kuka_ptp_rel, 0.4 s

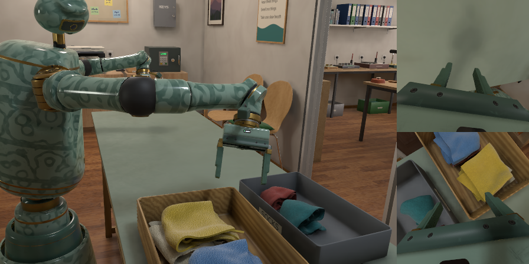R joints 111 58 -103 72 126 -139 173, 509 -552 133, -28 -45 -85, -92 37 11, 100. L joints 75 78 -55 90 146 -116 51, 465 438 130, 0 -40 -92, -1 -92 40, 50. Torso joints 247. Base. Camera 148 -1268 469, 32 91 -28, 95 -32 2

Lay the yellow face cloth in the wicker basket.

R: PTP_REL {A1 12.96, A2 5.17, A3 -8.07, A4 19.90, A5 2.43, A6 4.97, A7 -2.34}
R: GRIP(103.6)
L: PTP_REL {A1 1.48, A2 1.72, A3 0.62, A4 5.61, A5 -3.71, A6 0.07, A7 3.89}
L: GRIP(73.3)
SET_torso({t1 2.2})
